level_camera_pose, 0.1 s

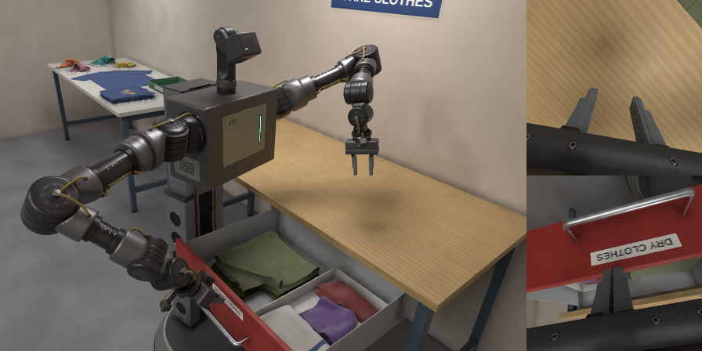R -90 797 843, 52 75 41, -62 0 79, 2. L 388 609 1306, 16 98 -12, -91 20 36, 45. Base. Camera 968, 2 44 90, 100 -4 0
R478699461552575541438500579002 L597652576516598488409520536045 B500500500

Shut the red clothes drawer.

R475705463560565547438500579000 L597652577
